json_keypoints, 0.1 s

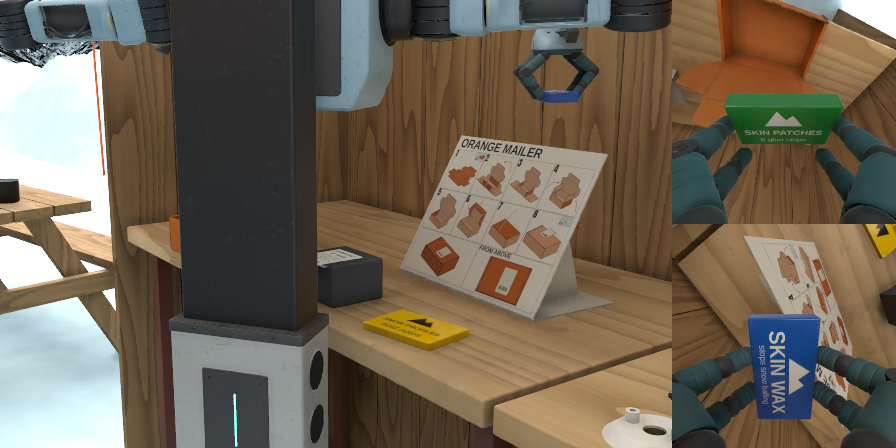R 365 -381 1208, 1 -2 -100, -39 92 -2, 47, tips 19 -31 116, 19 32 116, -19 31 116, -19 -31 116. L 396 334 1237, 43 -14 -89, 32 95 0, 85, tips 19 50 131, 19 -51 131, -19 -41 132, -19 41 132. Base. Camera -1151 -520 1289, 92 34 -20, 34 -94 0
{"right": {"points": [363.7, -378.8, 1328.2, 378.4, -411.3, 1208.8, 352.2, -350.2, 1207.5], "thumb": [18.6, -31.0, 115.7], "index": [18.6, 31.7, 116.0], "middle": [-18.6, 31.5, 115.9], "ring": [-18.6, -31.3, 115.8]}, "left": {"points": [345.0, 351.1, 1344.4, 413.2, 383.8, 1237.3, 379.6, 284.0, 1237.3], "thumb": [18.6, 50.3, 131.2], "index": [18.6, -51.2, 130.8], "middle": [-18.6, -40.7, 131.8], "ring": [-18.6, 40.9, 132.0]}, "base": [0.0, 0.0, 0.000]}

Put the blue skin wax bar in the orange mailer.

{"right": {"points": [358.1, -286.6, 1331.6, 365.9, -311.4, 1211.7, 351.5, -261.9, 1211.6], "thumb": [18.6, -23.0, 113.6], "index": [18.6, 18.6, 112.0], "middle": [-18.6, 18.4, 111.9], "ring": [-18.6, -18.3, 111.7]}, "left": {"points": [345.6, 351.2, 1344.3, 411.3, 376.6, 1237.2, 382.5, 291.1, 1237.3], "thumb": [18.6, 40.6, 132.1], "index": [18.6, -35.2, 131.8], "middle": [-18.6, -34.9, 131.7], "ring": [-18.6, 35.1, 131.9]}}
